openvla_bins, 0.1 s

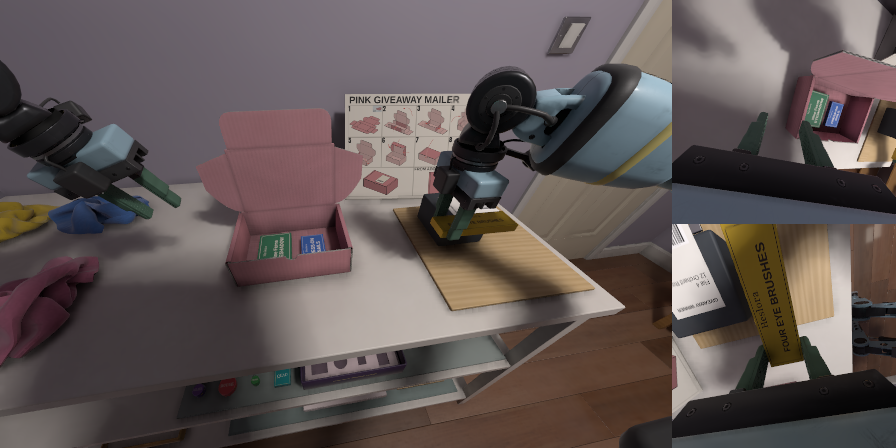R 209 0 423, 0 77 64, 12 64 -76, 44. L -300 -32 378, 26 51 82, 93 -35 -7, 45. Base. Head -9 40. Camera 394, 0 -77 -64

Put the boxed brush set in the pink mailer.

128 128 128 128 128 128 98 128 128 128 128 128 128 104 128 128 128 128 128
